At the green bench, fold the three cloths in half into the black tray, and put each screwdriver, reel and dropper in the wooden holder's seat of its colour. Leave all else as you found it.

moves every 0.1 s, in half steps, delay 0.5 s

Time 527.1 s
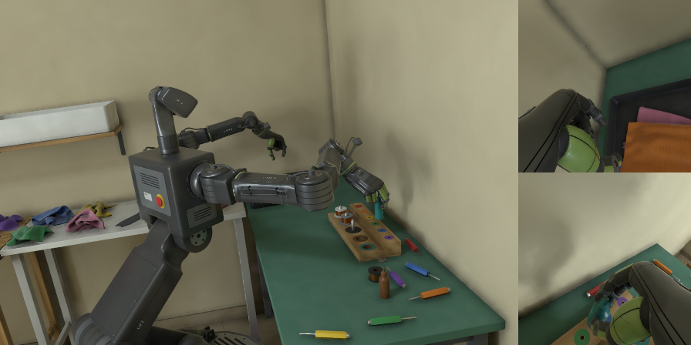C516 R577630573527594521563500423020t515529624i524564625m506564625r490543555l478542551e522591512 L506625740505600499416503446025t515481624i515425625m506457574r490460566l479461560e409591714

R476514470
R486508484
R494502492
hold
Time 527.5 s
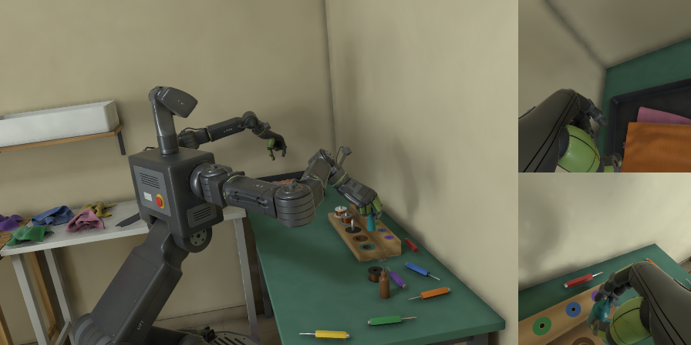C516 R567633560524594524571499430020t515529624i524564625m506564625r490543555l478542551e508593496 L506625740505600499416503446025t515481624i515425625m506457574r490460566l479461560e409591714

hold
Rt502509498m500496499
R496498500500498500500
hold
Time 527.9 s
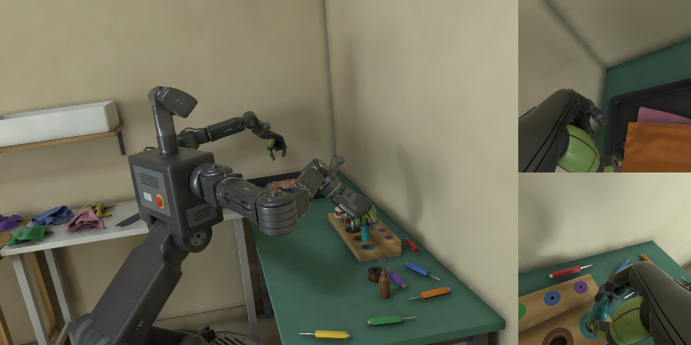C516 R562637552523594525574499433020t515529624i524564625m506564625r490543555l478542551e498594489 L506625740505600499416503446025t515481624i515425625m506457574r490460566l479461560e409591714

R498500500
R500504500
R500508500
R500508498
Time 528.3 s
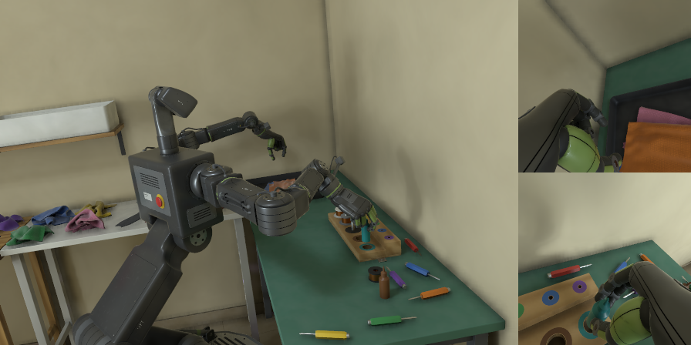C516 R562637552523594525574499433020t516529624i524564625m506564625r490543555l478542551e498594489 L506625740505600499416503446025t515481624i515425625m506457574r490460566l479461560e409591714

R500508498
R498508500
R498508500
R498508500
